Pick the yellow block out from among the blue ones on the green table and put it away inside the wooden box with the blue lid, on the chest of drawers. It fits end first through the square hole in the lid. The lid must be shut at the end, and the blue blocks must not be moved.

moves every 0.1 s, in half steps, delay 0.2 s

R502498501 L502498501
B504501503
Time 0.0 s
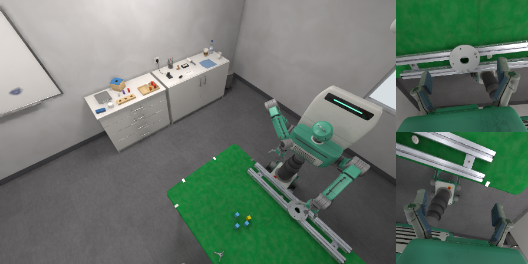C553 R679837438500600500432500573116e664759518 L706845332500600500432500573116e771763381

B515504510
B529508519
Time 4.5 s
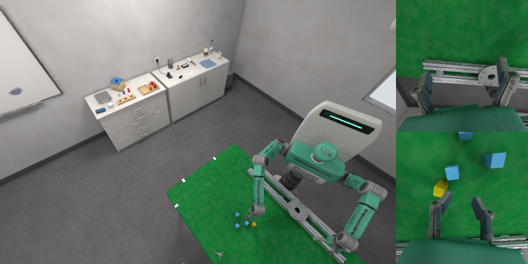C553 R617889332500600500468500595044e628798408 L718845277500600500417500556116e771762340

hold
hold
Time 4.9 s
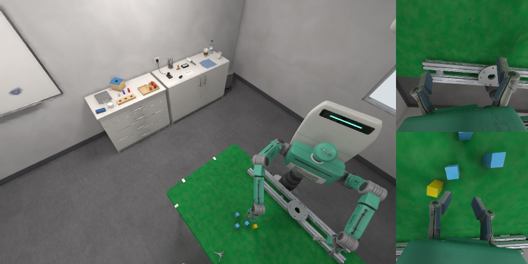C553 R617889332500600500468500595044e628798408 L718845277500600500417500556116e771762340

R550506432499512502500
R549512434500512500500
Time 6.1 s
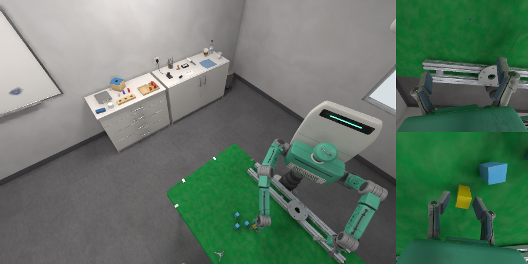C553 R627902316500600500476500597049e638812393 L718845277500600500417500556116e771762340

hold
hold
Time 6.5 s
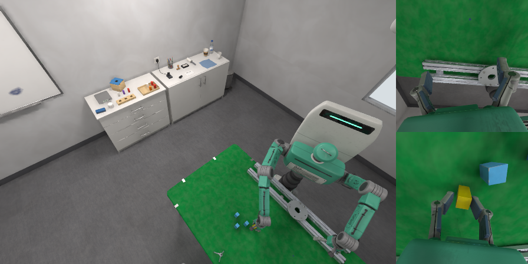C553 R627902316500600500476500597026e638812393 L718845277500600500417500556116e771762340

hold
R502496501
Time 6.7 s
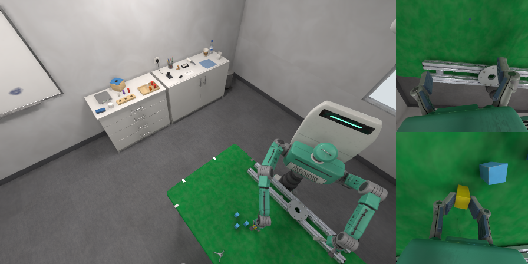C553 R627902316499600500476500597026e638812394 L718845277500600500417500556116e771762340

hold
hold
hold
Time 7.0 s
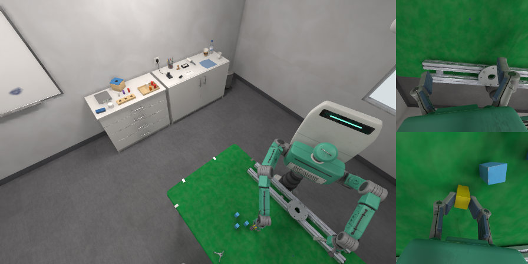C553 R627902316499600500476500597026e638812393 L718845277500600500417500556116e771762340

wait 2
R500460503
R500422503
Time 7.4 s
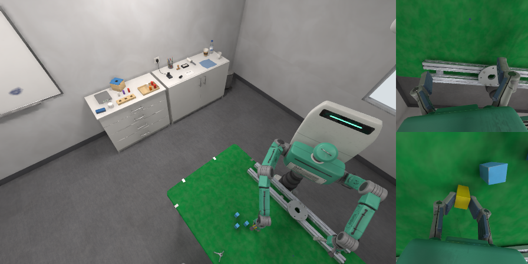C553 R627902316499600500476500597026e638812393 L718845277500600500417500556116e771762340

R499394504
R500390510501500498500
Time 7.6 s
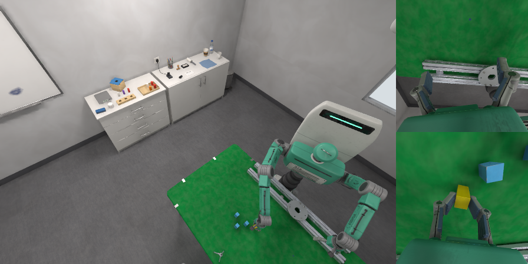C553 R627892316499600499476501597026e638807395 L718845277500600500417500556116e771762340

R495388522501502498500e494448529
R490396541501504498500e484444541
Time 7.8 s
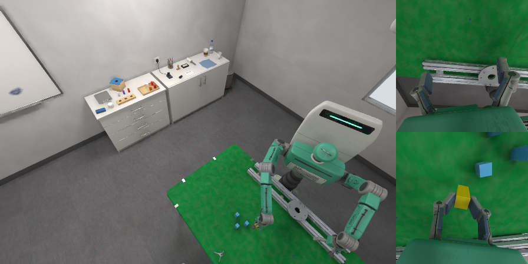C553 R627883316500600499477501597026e638800397 L718845277500600500417500556116e771762340

R482408563500508500500e477438556
R478418578500510500500
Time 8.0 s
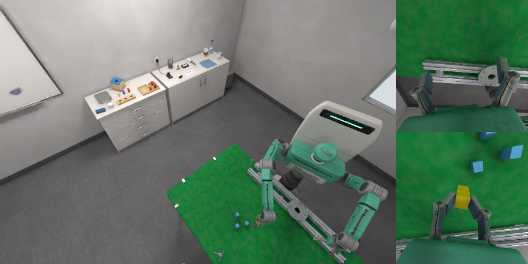C553 R626872320500600499478501598026e637793402 L718845277500600500417500556116e771762340

R473424587501512498500
R472428588501512498500
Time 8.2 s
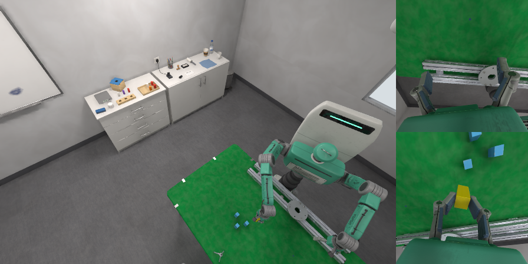C553 R623861330500600499482501598026e634785410 L718845277500600500417500556116e771762340

R472430588503512500500
R475430585503512500500e482462576
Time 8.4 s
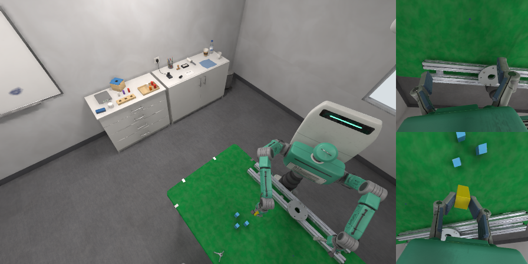C553 R621856337500600499486501599026e632778420 L718845277500600500417500556116e771762340

R478436578503510500500
R483446566501508498500
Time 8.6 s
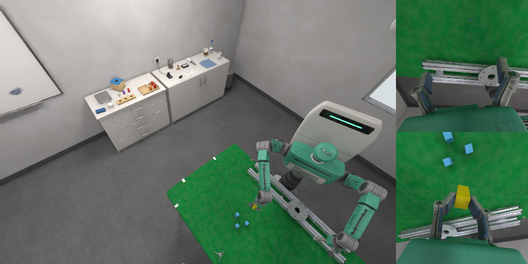C553 R618849346500600499490501599026e630773429 L718845277500600500417500556116e771762340

R488468540
R496488515503502500500
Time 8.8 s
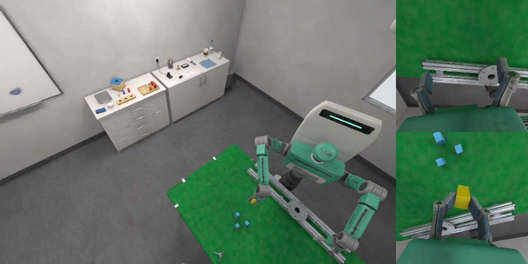C553 R616843353500600499493501600026e629770436 L718845278500600500417500556116e771762340

hold
hold
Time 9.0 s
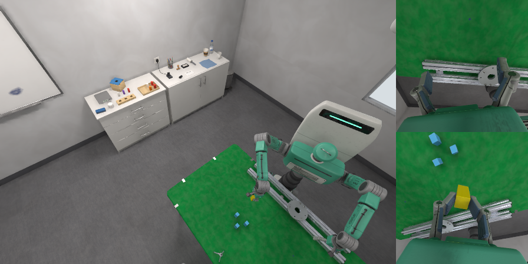C553 R615842355501600500494500600026e629770438 L718845278500600500417500556116e771763339

R504496501
hold
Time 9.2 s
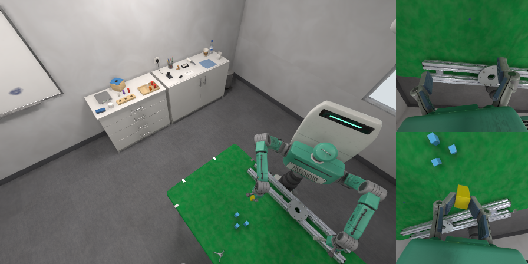C553 R615842355501600500494500600026e629770437 L718845277500600500417500556116e771763339

hold
R504494501
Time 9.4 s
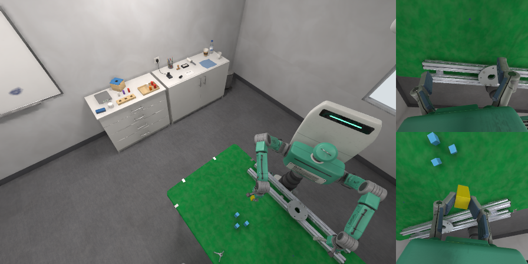C553 R615842355501600500494500600026e629770437 L718845278500600500417500556116e771763340

hold
hold
hold
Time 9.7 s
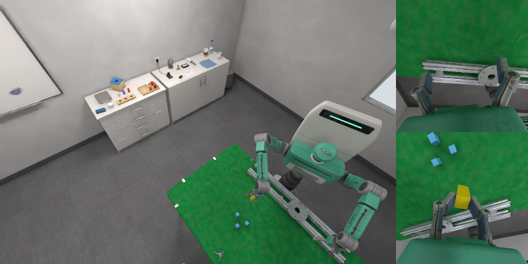C553 R615842355501600500494500600026e629769438 L718845277500600500417500556116e771763340

hold
E492496
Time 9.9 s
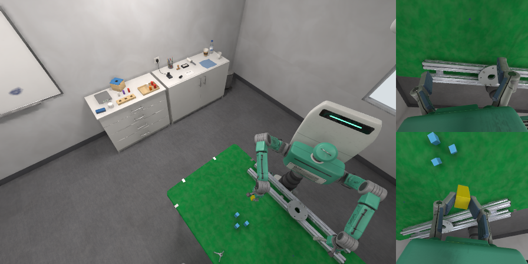C553 R615842355501600500494500600026e629769438 L718845277500600500417500556116e770763340

E469485
E441471
E421462
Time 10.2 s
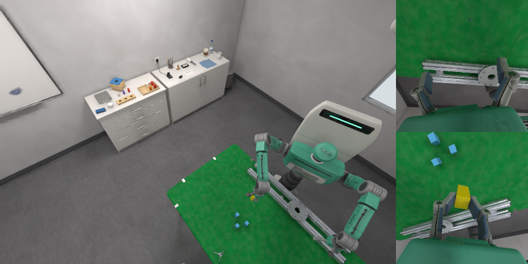C553 R615842355501600500494500600026e629769438 L718845277500600500417500556116e770763340

E424463
E448474
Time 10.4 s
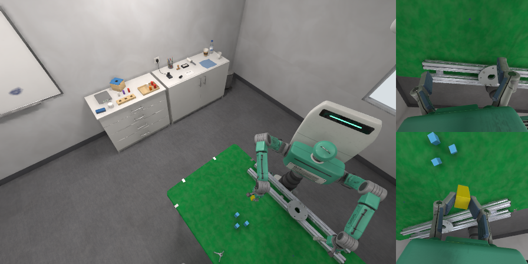C553 R615842355501600500494500600026e629769438 L718845277500600500417500556116e770763340

hold
hold
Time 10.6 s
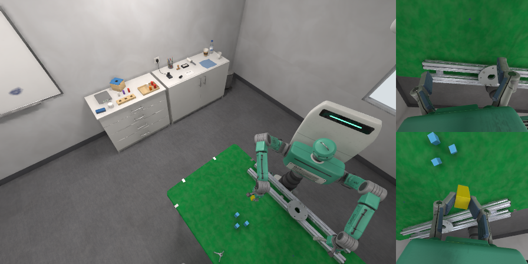C553 R615842355501600500494500600026e629769438 L718845278500600500417500556116e770763340

hold
hold
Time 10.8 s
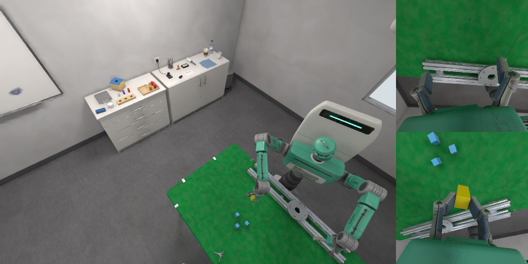C553 R615842355501600500494500600026e629769438 L718845278500600500417500556116e770763340

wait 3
B496497499
B488492496
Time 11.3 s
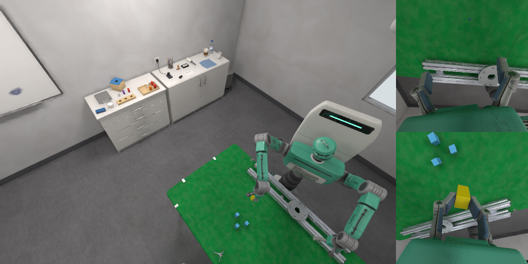C553 R615842355501600500494500600026e629769438 L718845278500600500417500556116e770763340

R503496505 B479485493
B470479490
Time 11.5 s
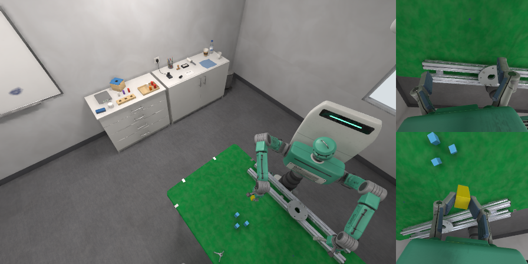C553 R615842356501600501494499600026e630769441 L718845278500600500417500556116e770763342

B462474487
B456470485
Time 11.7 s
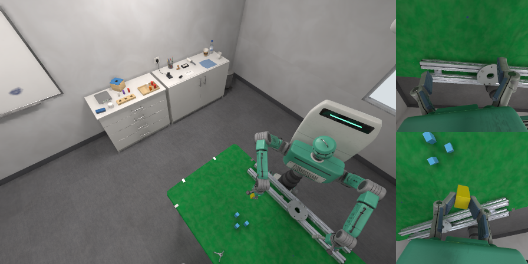C553 R615841366500600501496499600026e630769450 L716845287500600501418500558116e769762349

B451467483
B447465482
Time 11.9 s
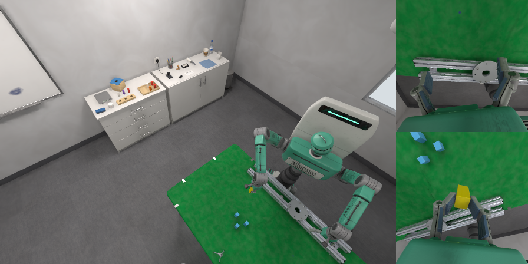C553 R613842377500600500497500600026e630770464 L713845296500600500419500559116e767762360

B444463481
B442462480
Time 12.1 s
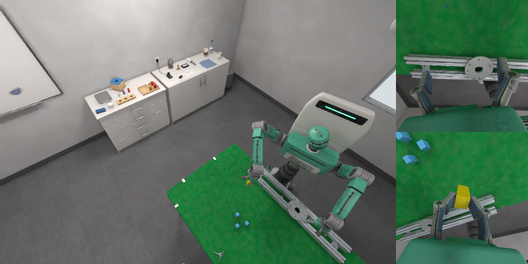C553 R611842394501600500500500600026e631770480 L709845311500600500421500561116e765762373

B442462480
B444463481
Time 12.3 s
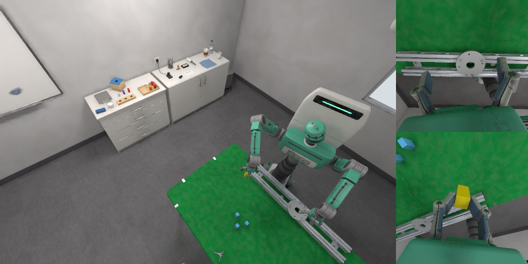C553 R611842413501600500503500600026e632769498 L706845326500600500423500563116e764762387

B448465482
B452468483
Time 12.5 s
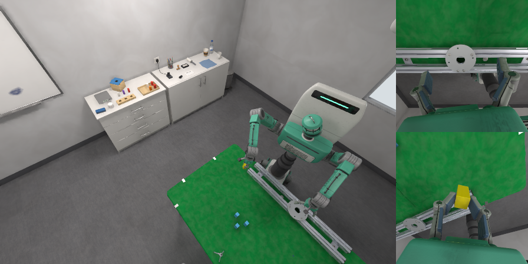C553 R610842436501600500506500600026e635769516 L703845347500600500425500566116e762763401

B458472485
B465476488
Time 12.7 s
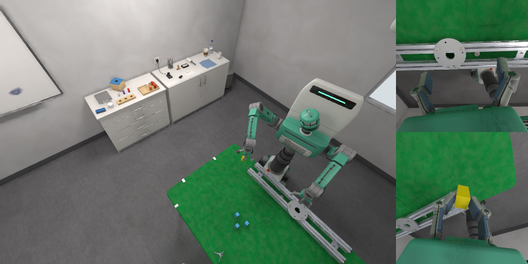C553 R610842449501600500508500600026e637770531 L701845357500600500426500567116e762763413

B473482491
B482487493
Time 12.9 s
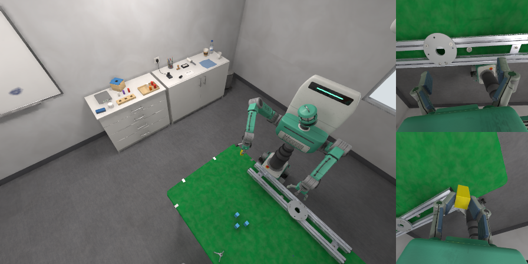C553 R611842462501600500510500599026e639769543 L699845369500600500428501569116e761763422

B491493496
B497496499
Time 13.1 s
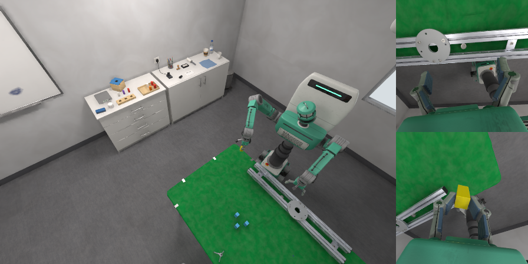C553 R611842470501600500511500599026e640769549 L699845376500600500428501570116e761763427

B500495500
B501489499
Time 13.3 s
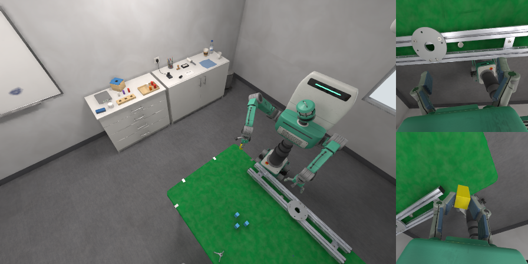C553 R611842473501600500512500599026e640769550 L698845378500600500429500570116e761763428

B501482498
B500476497
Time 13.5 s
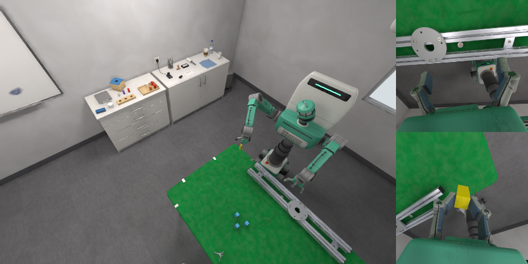C553 R611842472500600501512499599026e639769552 L698845377500600500429500570116e760763430

B500470496
B500465496
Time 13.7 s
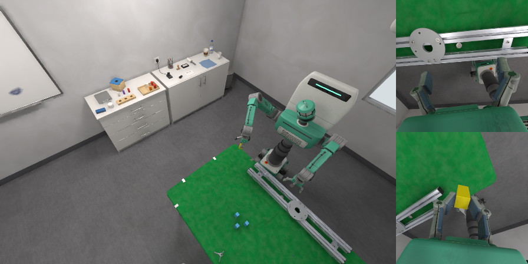C553 R608841475500600501512499599026e635769556 L695845380500600500429499570116e756763434

B500460495
B500456494
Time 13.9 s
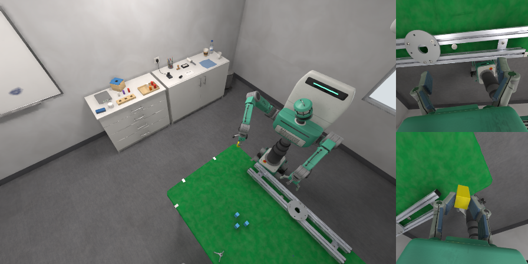C553 R601842484500600500513500599026e630770563 L687845388500600500430500571116e750763439

B500452494
B500447493
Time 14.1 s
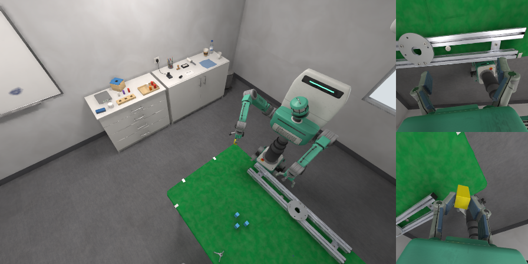C553 R596842490501600500514500599026e624770570 L681845393500600500430500572116e742763446

B499443492
B499439492
